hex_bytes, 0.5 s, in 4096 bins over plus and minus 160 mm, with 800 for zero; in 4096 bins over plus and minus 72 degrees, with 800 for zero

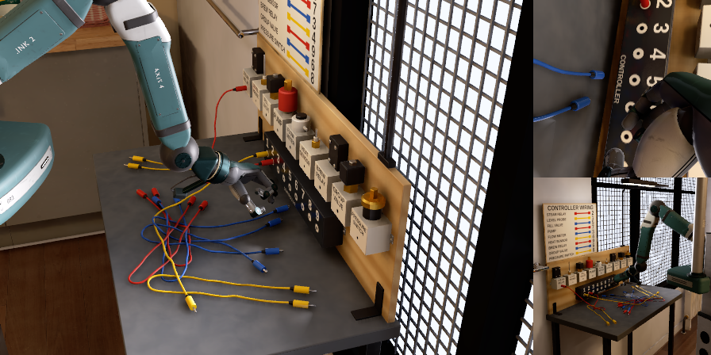R 5 741 1158, 63 71 -32, 48 -3 88, 14, tips 17 26 107, 17 68 108, 6 43 74. Base. Camera 808, 0 50 87, 100 0 0

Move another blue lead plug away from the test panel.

A63B278B97817E277FD9A800800800800800800800800800800800800
